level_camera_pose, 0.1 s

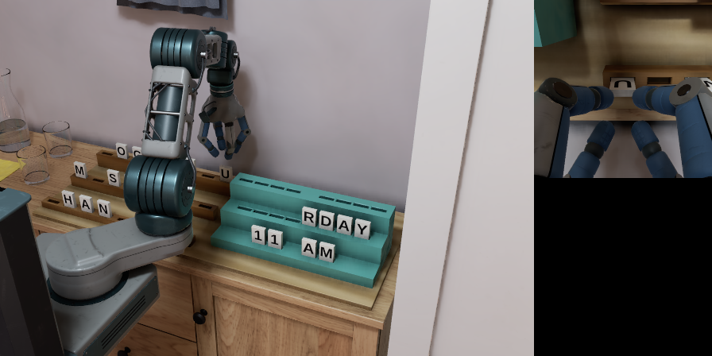R -119 769 1450, 0 100 0, -36 0 93, 33, tips 0 -26 158, 26 0 158, 0 26 157, -26 0 157. Base. Camera 917, -1 51 86, 100 1 0
R470692613500600500464500593033t500500500i500500500m500500500r500500500 B500500500

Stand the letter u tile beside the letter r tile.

R470696612500600500464500593033
